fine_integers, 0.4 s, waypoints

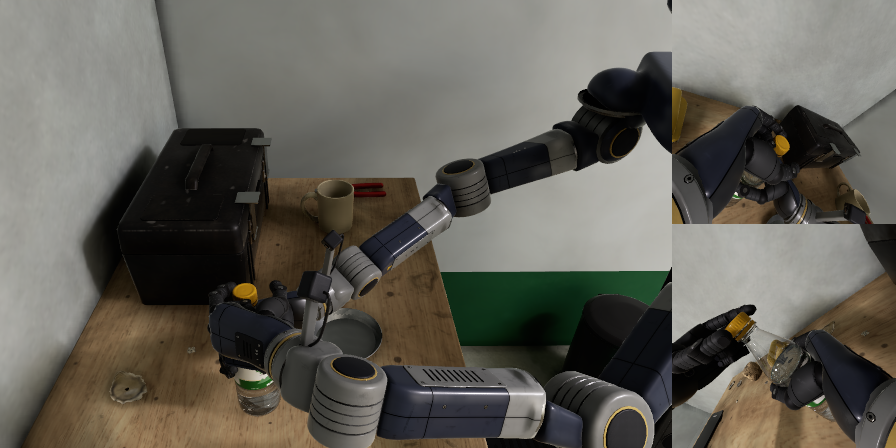R 732 251 112, 20 98 -10, 98 -20 0, 31, tips 17 22 122, 21 70 124, 4 66 124, -12 73 121, -27 88 109. L 722 216 213, 2 -97 -26, -100 -3 0, 28, tips 15 -16 125, 15 -73 126, 6 -44 73, -10 -40 66, -22 -39 59. Camera 617 720 663, -1 -82 -57, -100 1 0
73176,25139,11174,-14352,-11768,-13015,3086,1665,2236,12210,2071,7048,12371,408,6594,12442,-1215,7296,12124,-2697,8831,10942,72165,21632,21259,14221,-13857,10878,2756,1522,-1585,12457,1547,-7321,12571,609,-4360,7350,-992,-4003,6576,-2153,-3922,5932

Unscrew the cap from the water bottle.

73165,25193,11143,-14372,-11759,-12983,1555,1768,5852,10999,1985,4947,11807,484,5513,12036,-1219,6557,11952,-2663,8646,11045,72196,21549,21256,14205,-13861,10870,1905,1530,-2349,12459,1548,-7062,12580,605,-4369,7389,-995,-4012,6566,-2142,-3965,5925
